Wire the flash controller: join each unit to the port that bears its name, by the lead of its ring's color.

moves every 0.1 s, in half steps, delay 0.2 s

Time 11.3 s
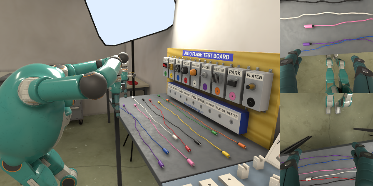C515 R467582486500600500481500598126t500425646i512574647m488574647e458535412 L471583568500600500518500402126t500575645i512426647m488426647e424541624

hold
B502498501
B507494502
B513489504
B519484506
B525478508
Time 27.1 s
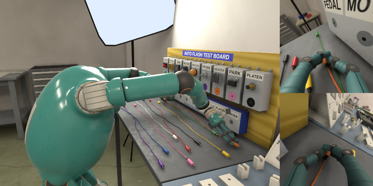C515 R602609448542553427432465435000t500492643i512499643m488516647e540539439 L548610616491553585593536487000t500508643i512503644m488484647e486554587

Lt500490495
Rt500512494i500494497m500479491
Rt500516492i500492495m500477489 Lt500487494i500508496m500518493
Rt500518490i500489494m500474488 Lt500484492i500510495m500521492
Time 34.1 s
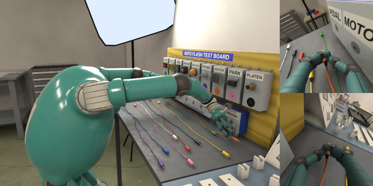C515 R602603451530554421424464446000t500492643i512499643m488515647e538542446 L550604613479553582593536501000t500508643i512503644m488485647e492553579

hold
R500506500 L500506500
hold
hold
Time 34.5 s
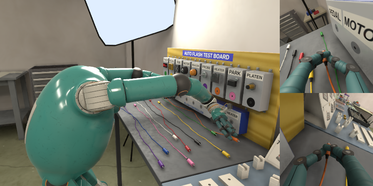C515 R602603451530554421424463446000t500492643i512499643m488515647e538542446 L550604613479553582593536501000t500508644i512503644m488485647e492553579

hold
R498500502500496500500 L501500492500502500500
R496500502500494500500 L503496482500506498500
R492496503502488500500 L505488466498512496500e497478508
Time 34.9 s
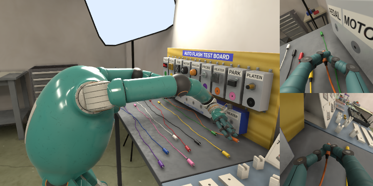C515 R602604451530554421424463446000t500492643i512499643m488515647e538543446 L550604613479553582593536501000t500508644i512503644m488485647e492553579

R488492505504482498500 L508482447498518496500e498462504
R486488507506476498500 L513472429498524494500e500450500
R485488509506472498500 L514470415496528494500e500454498
R483488511506470498500 L515466407496530494500e500452494
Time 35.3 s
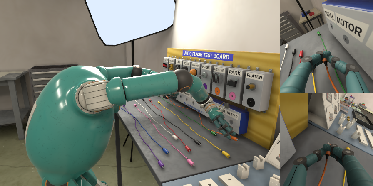C515 R600602452540554426430466437000t500492643i512499643m488515647e539537442 L552601604489555583594533490000t500508644i512503644m488485647e491548581

R481486511506468500500 L515464405496532494500e503452488
R481486511506466500500 L517464404495534492500t500489494i500506497m500514495e503460488
R481484511508466497500 L517466404493534492500e503468488
R481486509508466497500 L517466404493534492500
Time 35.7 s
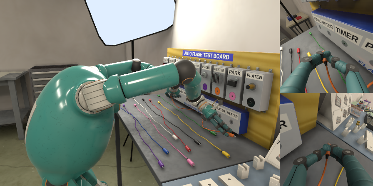C515 R597599455556557440447469421000t500492643i512499643m488515647e539527433 L556593583512557581590528467000t500508644i512503644m488485647e492538579

R483484509506466498500 L517464404495534492500
R483486509506466498500e489466461 L517466406495536492500
R483486509508466497500 L517466406495536492500
R483484511508466497500 L515464407495534492500
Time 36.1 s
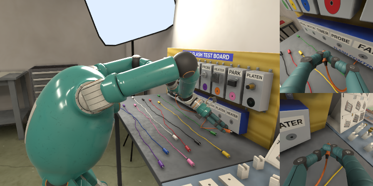C515 R593596458571558460469475408000t500492643i512499643m488515647e537519423 L560586562536559572579521443000t500508643i512503644m488485647e493531576

R485488509506466498500 L515468407495534492500
R485486509506464498500 L519464406495536492500
R485484509508464497500 L517464406495536492500
R485484509508466497500 L517464406495536492500
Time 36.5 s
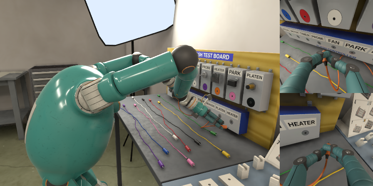C515 R589593460580558483494480402000t500492643i512499643m488515647e535514413 L564578541557558558562515423000t500508643i512503644m488485647e494527571

R483486509506466498500 L517466406495534492500
R483486509506466498500 L517466408495534492500
R487486509506468498500e483518433 L519466406495534492500
R493490511506470498500 L521466410495532492500
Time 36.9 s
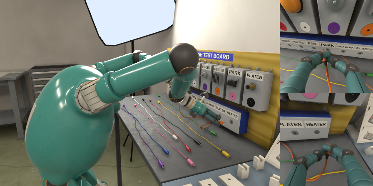C515 R586589463582556508519485403000t500492643i512499643m488515647e531512400 L568570520573556538541509409000t500508643i512503644m488485647e496523566

R501500512506474498500 L524470416495530492500e506492477
R515508515504478498500e498528472 L533474435495526492500e506494477
R529522516502484500500 L545488457496520496500e507506485
R541530515502492500500t500512495i500496499m500483493 L553502478498514498500t500486493i500508496m500517494e509514487
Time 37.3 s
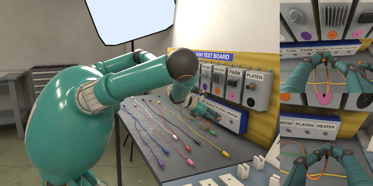C515 R585587466580554528539489409000t500492643i512499643m488515647e528515388 L573562500583552518519504402000t500508643i512503644m488485647e498522560

R546528519502496500500t500510496i500497499m500484494 L554504496500508498500t500489495i500506497m500514495e507512489
R539526513 L547508507500504498500e506512494
R529516510m500483493 L535506509
R516508505 L521504507
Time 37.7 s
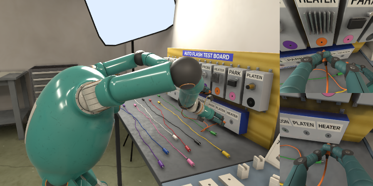C515 R593594470577554533545490411000t500492643i512499643m488515648e531521389 L585563496585552510510503401000t500508643i512503644m488485648e500523556

R508506501 L510504503
hold
hold
hold
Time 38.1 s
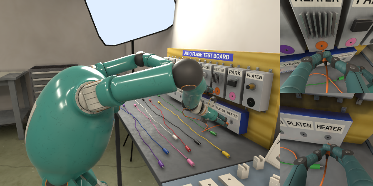C515 R597595471578554533545490411000t500492644i512499643m488515648e532523392 L589563497586551510510502400000t500508643i512503644m488485648e500525555

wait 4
R500496500 L500498500
hold
hold
hold
R504498506500500498500 L504498504498498502500
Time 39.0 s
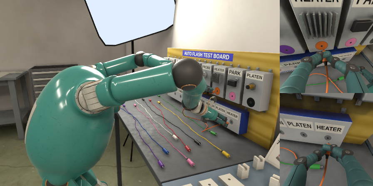C515 R597595471578554533545490411000t500492644i512499643m488515648e532523392 L589563497586551510510502400000t500508643i512503644m488485648e500525555

R509496509 L509498507498496502500
R509496509502500498500 L509498507
R507498508502500498500 L506500506500498502500
R504500504500500498500 L504500502
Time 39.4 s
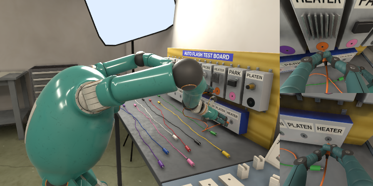C515 R598594472578553533545489411000t500492644i512499643m488515648e533523393 L590563498585552510511502401000t500508643i512503644m488485648e501525555

L502500500
L502500500
R500500500
hold
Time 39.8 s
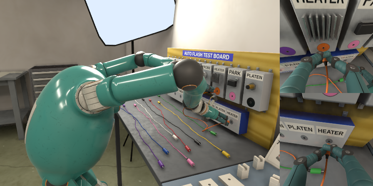C515 R599594473579552533545489411000t500492644i512499643m488515648e533523393 L591563498584553511512502401000t500508643i512503644m488485648e501525554

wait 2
R502500500 L502502500
R504502500 L502502502500498500500
R504502500 L504502502
R504502500
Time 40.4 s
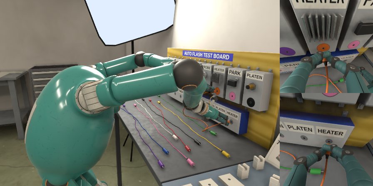C515 R599594473579552533545489411000t500492644i512499643m488515648e533523393 L591563499584552511512502401000t500508643i512503644m488485648e501525554

R506500502 L506500502
R508500503 L508500503
R510500503 L510500505
R512502503 L512502505
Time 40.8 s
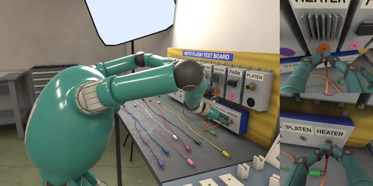C515 R600594473579552533545489411000t500492644i512499643m488515648e534524394 L592563499584552512513502401000t500508643i512503644m488485648e501525554

R512500503t500512494i500495498m500482493 L513502507t500487493i500507496m500515494
R512500503t500515492i500493496m500479491 L515502509t500484491i500510495m500518493
R514500503t500518490i500491495m500477490 L515502509t500481489i500512493m500520491
R518500505t500521488i500489494m500474488 L517502511t500479488i500514492m500523490
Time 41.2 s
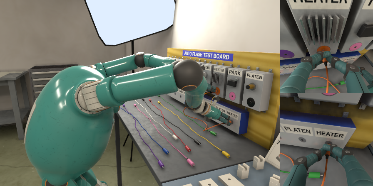C515 R601594474578552533545489411000t500492643i512498643m488515648e534524395 L594563499584553512513502401000t500508643i512503644m488485647e501526553

R523500506t500523486i500487492m500472486 L521504512t500477486i500516490m500525488
R527502506t500525484i500485491m500470484 L525506514t500474483i500518488m500528486
R527502506 L523506514m500528487
R526502504t500524485i500487492m500470485 L525506516t500476485m500528486
